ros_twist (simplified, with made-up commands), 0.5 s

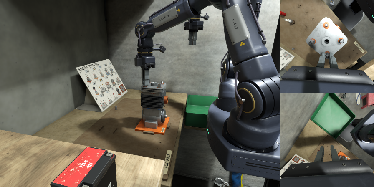R 280 -411 1191, 0 0 -100, -70 72 0, 21. L 460 -18 1036, 0 0 -100, -63 78 0, 13. Base. Camera 242 742 1242, 29 -91 -31, -95 -30 -1

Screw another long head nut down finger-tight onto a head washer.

right_twist: {linear: {x: 0.000, y: 0.000, z: 0.000}, angular: {x: 0.00, y: 0.00, z: 0.00}}
right_gripper: {position: 0.021}
left_twist: {linear: {x: -0.001, y: 0.001, z: 0.000}, angular: {x: 0.00, y: 0.00, z: -2.20}}
left_gripper: {position: 0.000}
cmd_vel: {linear: {x: 0.000, y: 0.000}, angular: {z: 0.000}}
